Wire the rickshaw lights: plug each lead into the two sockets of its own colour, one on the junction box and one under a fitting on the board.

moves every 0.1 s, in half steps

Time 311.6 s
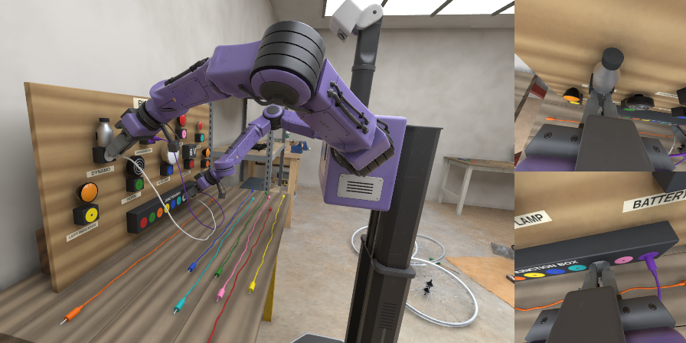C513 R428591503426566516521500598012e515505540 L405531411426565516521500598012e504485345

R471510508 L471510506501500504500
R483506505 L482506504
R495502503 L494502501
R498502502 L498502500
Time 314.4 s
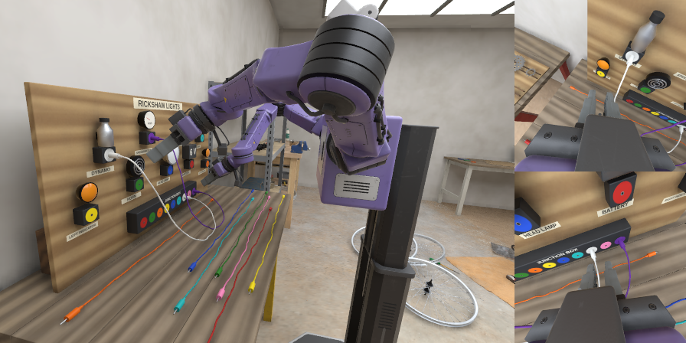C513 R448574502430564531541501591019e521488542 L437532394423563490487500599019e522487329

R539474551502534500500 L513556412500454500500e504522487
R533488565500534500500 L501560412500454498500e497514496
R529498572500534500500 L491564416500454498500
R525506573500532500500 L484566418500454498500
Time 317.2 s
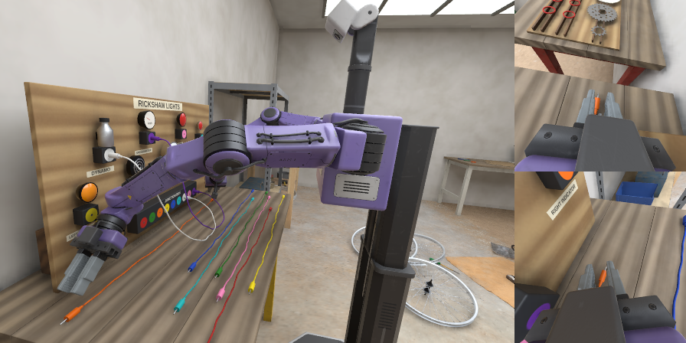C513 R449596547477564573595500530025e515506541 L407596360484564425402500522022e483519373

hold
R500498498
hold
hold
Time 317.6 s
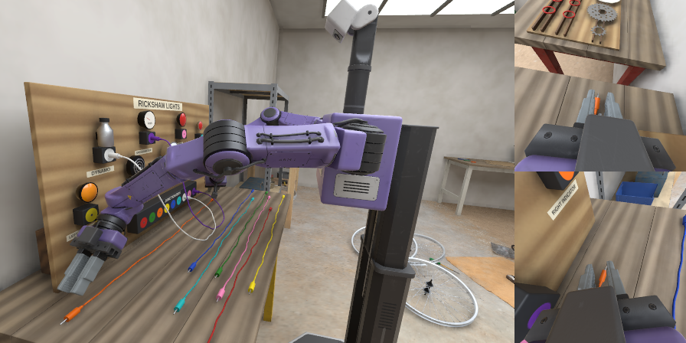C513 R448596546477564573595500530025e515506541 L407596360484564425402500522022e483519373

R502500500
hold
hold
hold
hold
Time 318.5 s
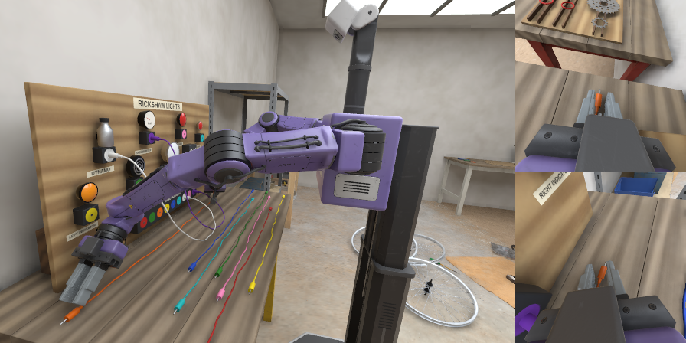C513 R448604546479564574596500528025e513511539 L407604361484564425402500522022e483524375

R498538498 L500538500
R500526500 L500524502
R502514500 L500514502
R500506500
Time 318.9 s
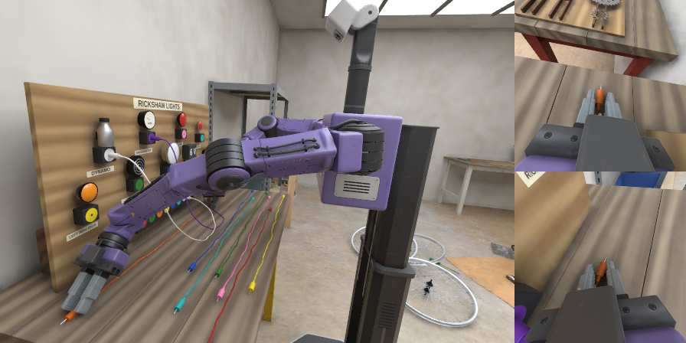C513 R448608546478564573596500528025e512515537 L407608361483564425403500522022e483528377

hold
R500500500500500500475 L500500500500500500478
hold
hold
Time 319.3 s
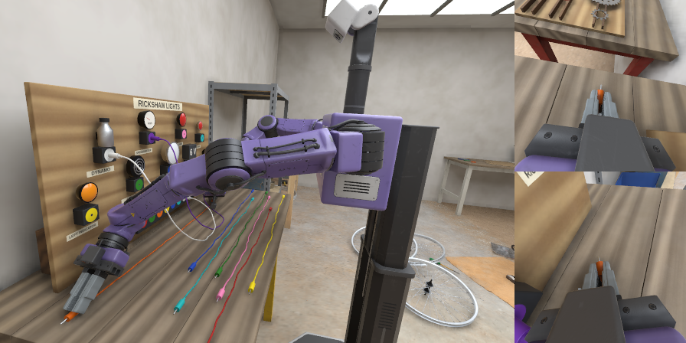C513 R448608546478564573596500529012e512515537 L407608361483564425403500522012e483528377

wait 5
R498502500
hold
hold
L500502498
hold
hold
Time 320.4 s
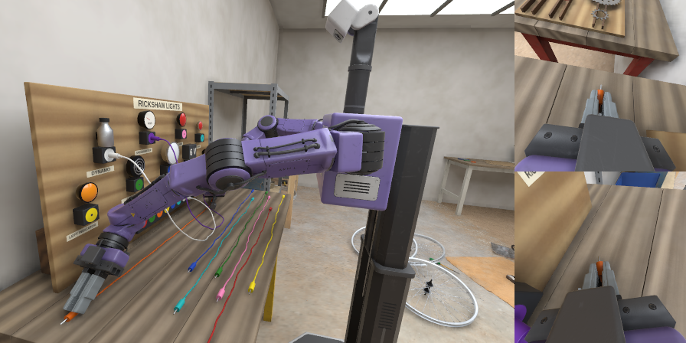C513 R448608546478564573596500529012e512516537 L407608361483564425403500522012e483529377

R504486501 L508480498
R512468500 L518456496500502500500
R521442502e515452524 L540430496500508500500
R531426504e522440530 L565420497500516500500
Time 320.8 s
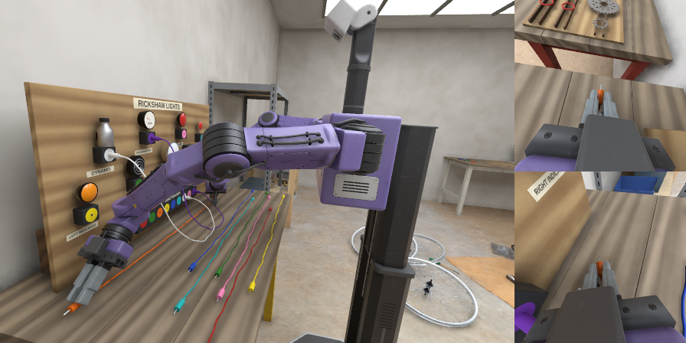C513 R450602546478564573596500529012e514511539 L411600360480564426403500526012e483520371

R538414509e530434537 L588424501500528498500e538398396
R544412516 L603438506500536498500
R545412522500498500500 L612456510500540498500
R546416526500494500500 L617470515500540500500
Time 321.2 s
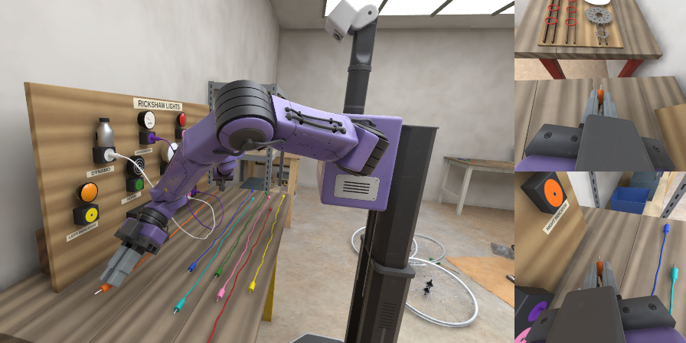C513 R458586548477565573595501530012e520499546 L429590361465564432411500546012e491503353

R540428527502484500500 L619476525500540500500
R534440526502474500500 L618480538500542500500
R527450523502468500500 L607482558498542498500e534472467
R525454522500466500500 L597486576498542498500
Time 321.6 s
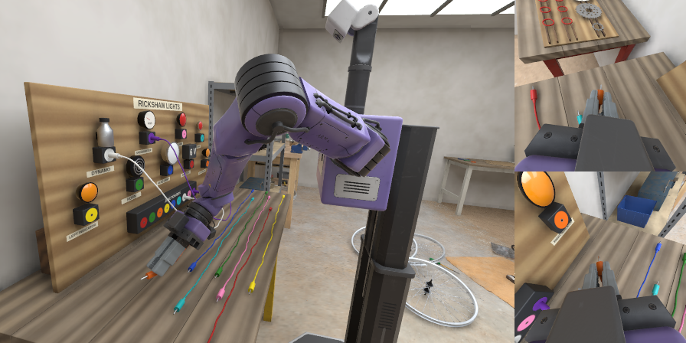C513 R464575553465564569589501545012e532488555 L449586369448564443426500568012e501496342

R524454520500464500500 L580490596498542500500
R524454518500464500500 L565496609500542500500
R524454518500464500500 L545500622500544500500
R522454520500466500500e600500549 L530502629500544498500
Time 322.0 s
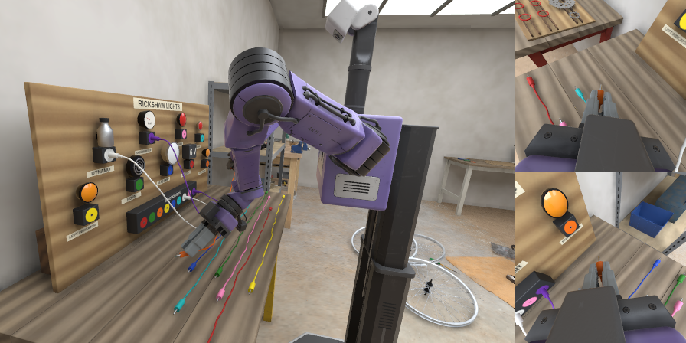C513 R468567556451564559577501563012e548484564 L460585389435564458446501584012e497492349

R518454521502466500500e606510550 L515504634500544498500
R515454524502466500500 L501504636502544500500
R504458530500466500500 L485506638502544500500e465514572
R492464532500464500500 L470506635502544500500e472518565
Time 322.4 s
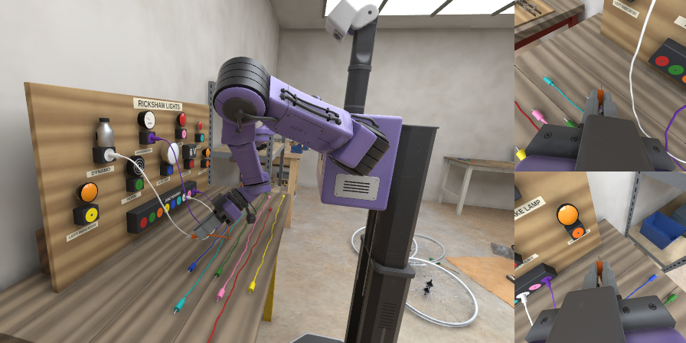C513 R470559561440564547562500579012e567487572 L459586413427564477470501595012e490493364

R473480530500464500500 L455506631500544500500e477520549
R458496527500464500500 L444506626500544500500
R449512520500466500500 L430506618500544500500
R446518515500466502500 L422506611502546500500
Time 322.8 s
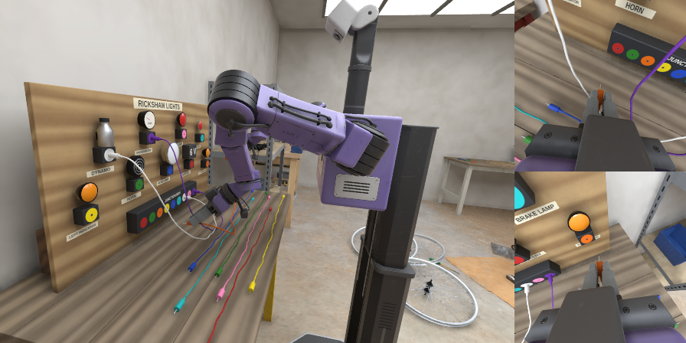C513 R463559565431564533543500590012e574494576 L449587434423564496496501600012e486497373

R445524511500466502500 L418506608502544500500
R447528509500466502500 L417506604502542500500
R444530507500472500500 L416510592500532500500e487534529
R444532507500480500500 L418512578500522500500e488540531
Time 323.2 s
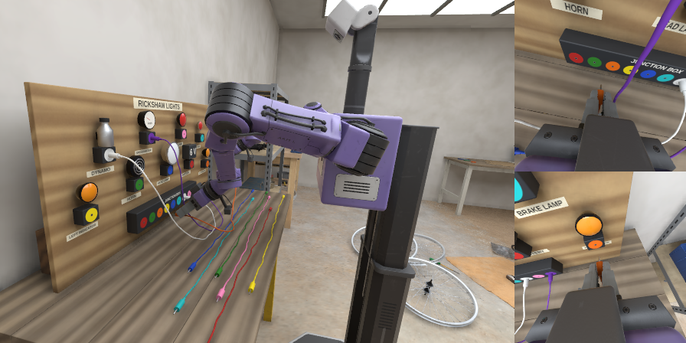C513 R453563567426564519525500597012e570495576 L434589452425565513518501598012e484501378

R450530506 L427516551e490536531
R460524506 L443516530
R478514502 L466510513502502502500
R492504500
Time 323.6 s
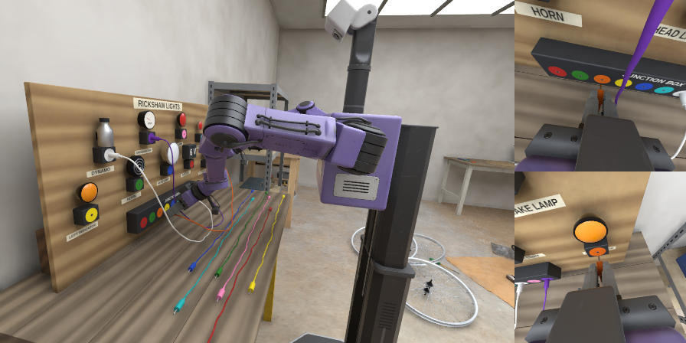C513 R447568568425564517522500598012e561494574 L425592457425564516522501598012e482507382

hold
L500498498
hold
hold
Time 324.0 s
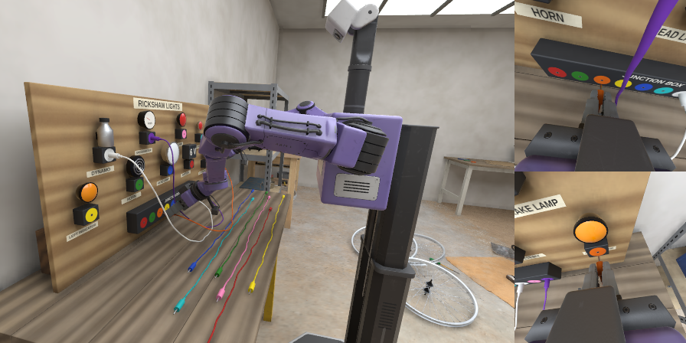C513 R447567568425564517522500598012e561494574 L425591457425564516522500598012e482507382

hold
R492500502 L490500502
R484498503 L482500504
R475500505 L475500505
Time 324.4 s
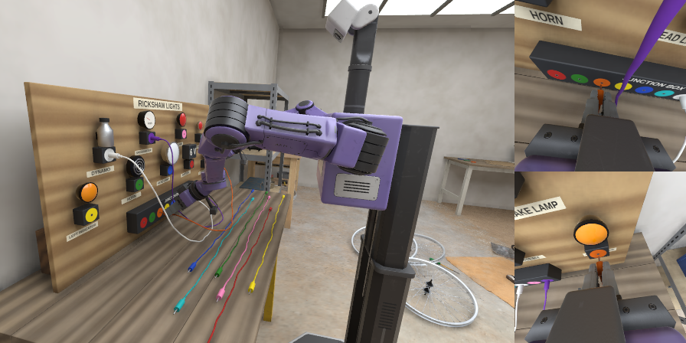C513 R445567568425564517522500598012e560494574 L423591458425564516521500598012e482508383

R471500506 L471500506
R467500507 L467500507
R465500507 L463502507
R459500510e469502488 L459502508
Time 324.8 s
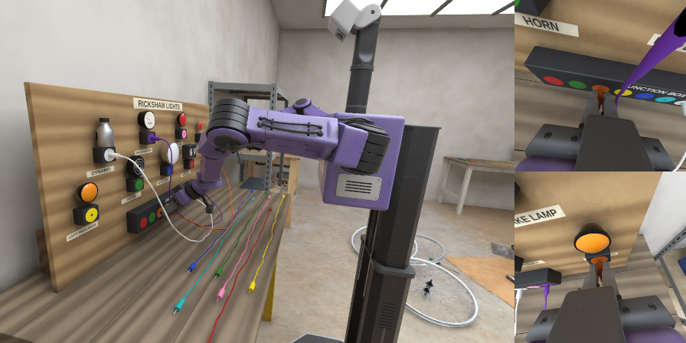C513 R442567569426565517522500598012e555492571 L420591459426565516522500598012e482509384

R455500511 L453502509
R455504511 L457504509
R463506507 L463506507
R465508507 L463508507
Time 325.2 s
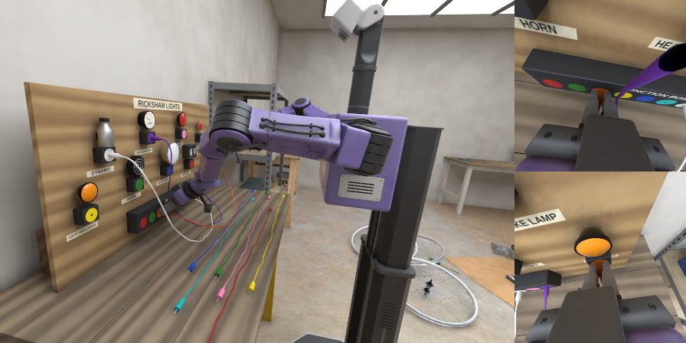C513 R441567569426565517522500597012e552492570 L419591459426566516522501598012e482510385

R467510507 L467510507
R478506504501498504500 L478506504
R490502502 L490502500
R492500502 L492502500
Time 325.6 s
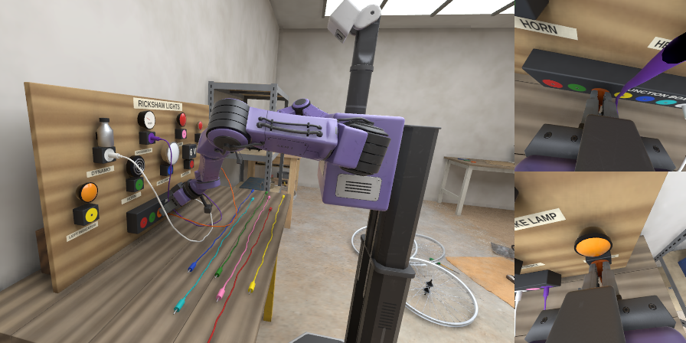C513 R440567569426565517522500598012e553492571 L419591459426565516522500598012e482509385

hold
R492500502 L490502502
hold
hold
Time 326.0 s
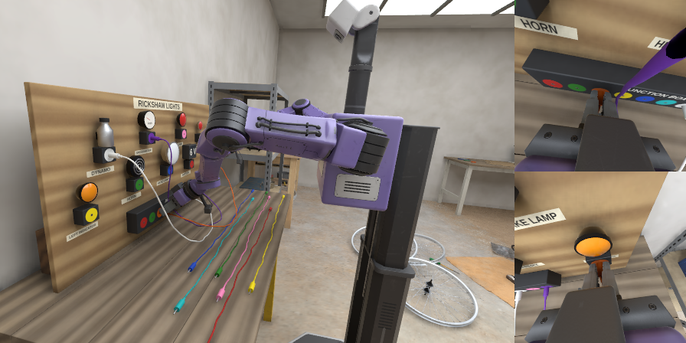C513 R440567569426565516522500598012e554493571 L419591459426565516522500598012e482509384

R498500500 L498500498
R502498500 L502500498
R504498499 L504500497
hold
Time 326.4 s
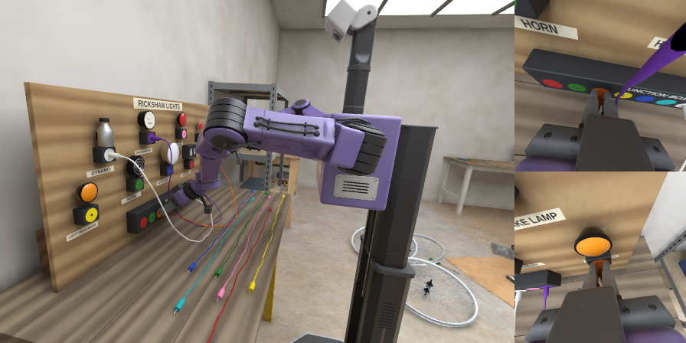C513 R440567569425564516521500598012e555493572 L419592459425564517522500598012e482508384

hold
R504498499500500500510 L504500497500500500510
R504498499500500500507 L504500497500500500507
hold
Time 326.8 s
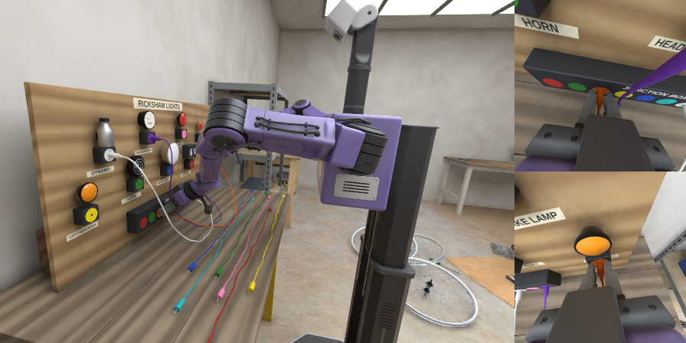C513 R441567569425564516521500598019e555493572 L419592458425564517522500598019e482508384

hold
R504498499 L504498499
R527488495 L529488494
R553472489500502500500 L558476486500498500500e505472476
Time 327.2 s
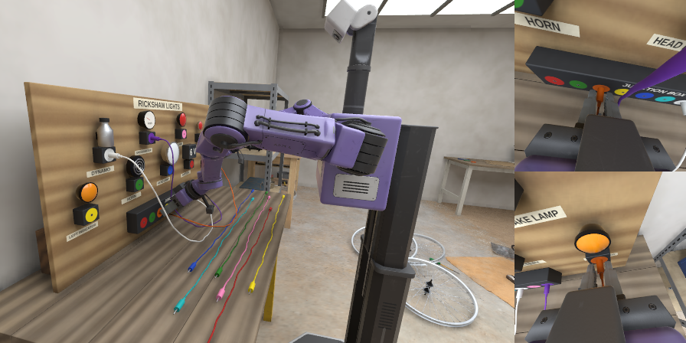C513 R443566569425564516522500598019e557493572 L422591458425564517522500598019e482507383

R571448486500510500500 L592472480500492500500e507466482
R575432485500520500500e576496513 L609476474500482500500e507464495
R564432491500530500500 L608488470500470500500e505466517
R553446498500538500500 L598496470500462500500e504476538
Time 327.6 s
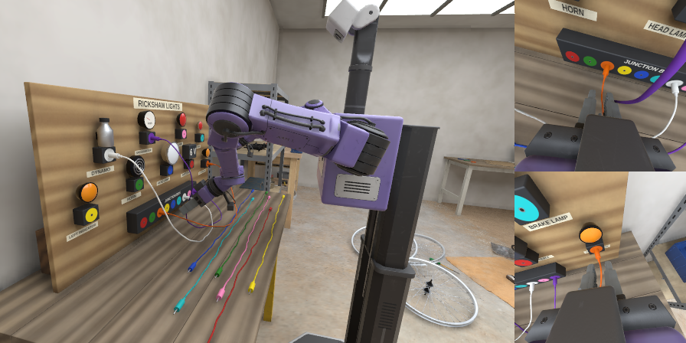C513 R456555566427564526534501594019e570492575 L440587453424564508510500599019e484501382

R549464509500542500500 L588500472498456500500e502482553
R552482514500544500500 L586500473498454500500
R558502523500546500500 L590498472498454500500
R556518527500546500500 L592498471500454500500
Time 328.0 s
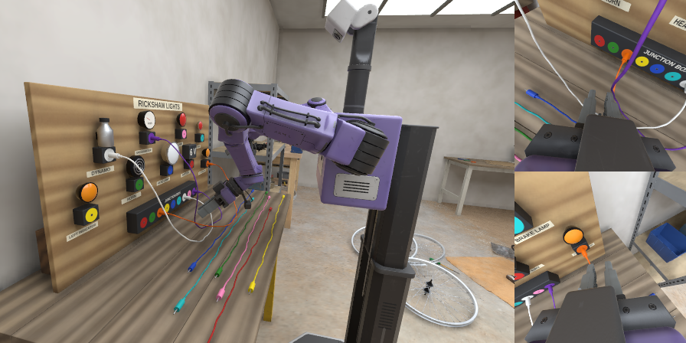C513 R465553569437564544558501582019e573489574 L456587448424564487483500598019e484498391

R553532530502544498500 L591496467500454500500
R547540531502544498500 L588498462500452498500
R543546530502544498500 L585498456500452498500
R540548529500544500500 L582498449500454498500
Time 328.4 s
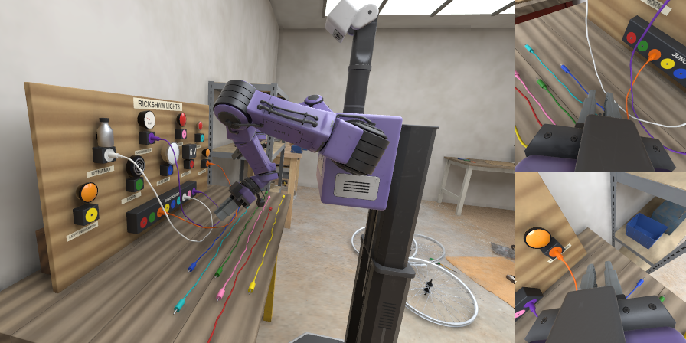C513 R474560575452564560578500563019e570486573 L471586441431564466456500590019e485497399

R540548529500544500500 L573496438498454500500
R540548527500544500500e458506494 L563496428498454500500e496510489
R540550527500544500500e456508493 L543496418500452500500
R538550527500544500503e456512493 L523496410500454500503
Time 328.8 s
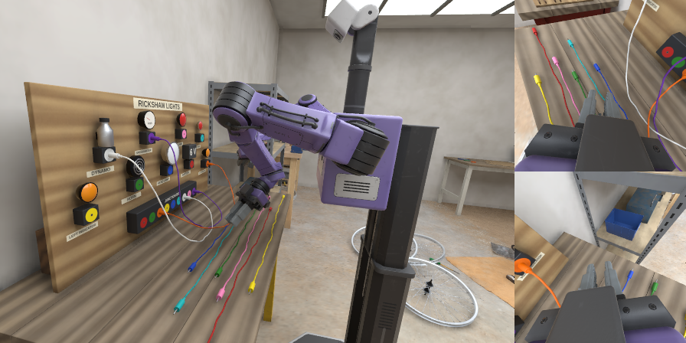C513 R481569580469564570592501540019e562487571 L481585429443564449433500574019e485499398

R536550525500542500500 L502498406500454500500
R538550525500542500500 L485500407498454498500
R540550525500542500500 L469504416500454498500
R540550527500544500500 L457508427500454500500
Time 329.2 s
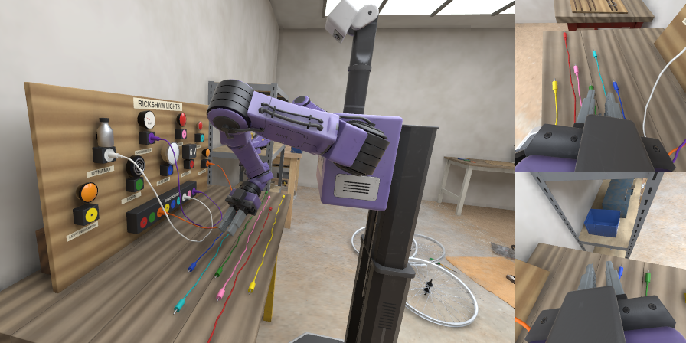C513 R488578585489564576599501514022e554489570 L478586412460565435415501552022e484499385

R540552525500544498500 L444516446500454500500
R537552523500544500500 L433522462498456500500
R538556525500542500500 L422530479498458500500
R538560525500538500500 L418536490500464500500
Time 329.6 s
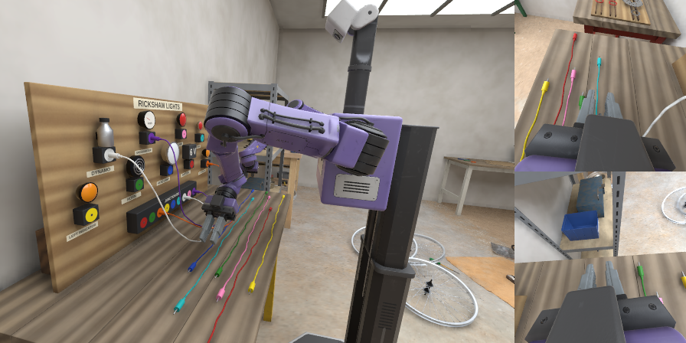C513 R495588589510564576599501487022e548494569 L466590406480564426404501527022e483503380

R533560522500526500500 L432540497500476500500
R524552516 L451538500
R514534507 L474528501
hold
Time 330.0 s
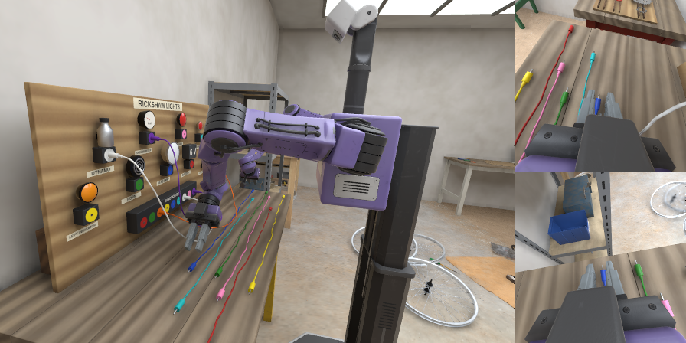C513 R499596592516564575598500479022e545500569 L458596406486564424402501519022e482509383

R502504500498500500500
hold
hold
R498524500 L500524500500496500500
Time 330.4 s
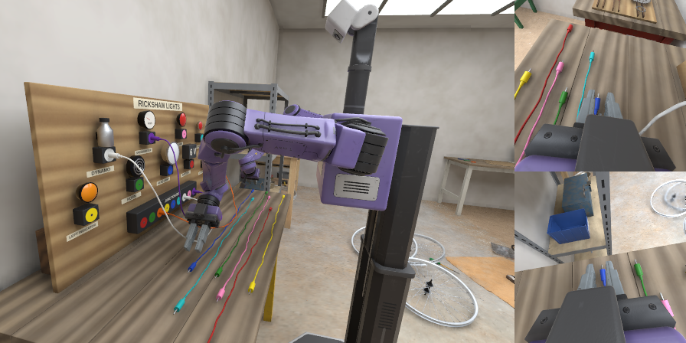C513 R499596592516564575598500478022e545500569 L458596406485564425402501520022e482510383

R500546500 L502548500500492500500
R500558500 L502558500500492500500
R498550500 L500550500
R500538500500500500500 L500536500
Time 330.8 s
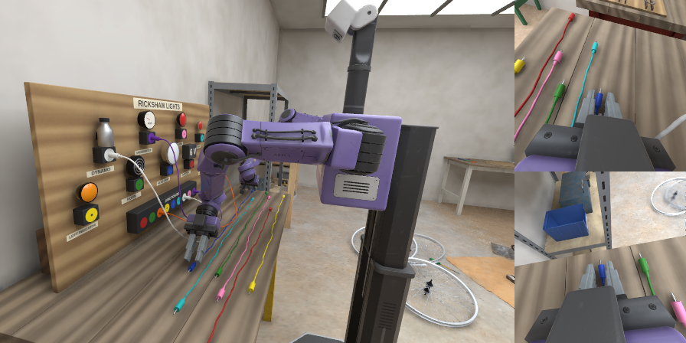C513 R498606592517564575598500478022e541506568 L458606406489564424401501516022e482516385

R502524500 L502526500e501526496
R502514498e498514500 L502514500e503518493
Le501508494
hold
